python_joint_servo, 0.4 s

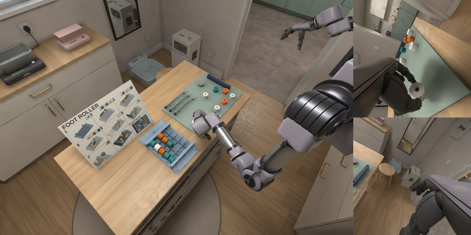R joints -30 114 127 40 -34 81, 487 -386 1201, 0 0 -100, 100 0 0, 96, tips 15 -12 123, 26 105 124, 5 106 125, -16 106 122, -40 102 103. L joints -8 10 104 39 -54 -80, 461 258 902, 48 15 -87, -42 90 -7, 18, tips 15 -23 124, 22 -67 126, 5 -45 63, -12 -42 56, -28 -40 51. Torso joints 781. Base. Camera -32 679 1837, 50 -29 -81, -50 -86 0
right.servo_j([-0.528, 1.988, 2.211, 0.693, -0.586, 1.413])
right.gripper.move(0.096)
right.move_thumb(0.015, -0.012, 0.123)
right.move_index(0.026, 0.105, 0.124)
right.move_middle(0.005, 0.106, 0.125)
right.move_ring(-0.016, 0.106, 0.122)
right.move_little(-0.040, 0.102, 0.103)
left.servo_j([-0.147, 0.173, 1.811, 0.686, -0.939, -1.404])
left.gripper.move(0.018)
left.move_thumb(0.015, -0.023, 0.124)
left.move_index(0.022, -0.067, 0.126)
left.move_middle(0.005, -0.045, 0.063)
left.move_ring(-0.012, -0.042, 0.056)
left.move_little(-0.028, -0.040, 0.051)
torso.move(0.781)
base.move(0.000, 0.000, 0.000)

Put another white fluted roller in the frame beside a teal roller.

right.servo_j([-0.528, 1.989, 2.210, 0.694, -0.585, 1.413])
left.servo_j([-0.148, 0.166, 1.778, 0.694, -0.971, -1.388])
left.gripper.move(0.003)
left.move_thumb(0.016, -0.034, 0.122)
left.move_index(0.021, -0.056, 0.123)
left.move_ring(-0.011, -0.041, 0.057)
left.move_little(-0.027, -0.040, 0.051)
